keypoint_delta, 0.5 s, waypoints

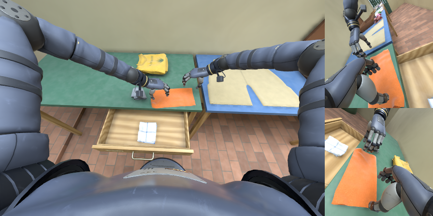R 182 508 485, -13 99 3, -96 -13 23, 69, tips 15 5 124, 21 88 125, 4 89 125, -13 89 122, -27 88 109. L -13 511 403, 14 99 3, -96 14 -25, 69, tips 15 -5 124, 21 -89 125, 4 -89 125, -13 -89 121, -27 -90 108. Base. Head 3 58. Camera 1400, 0 85 53, 100 0 0

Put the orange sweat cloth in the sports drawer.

R407520524530494512515511472t500498500i500502500m500503500r500502500l499506498 L575518510469494503485511479t500502500i500497500m500498500r500497500l500498499 B500500500 E499500
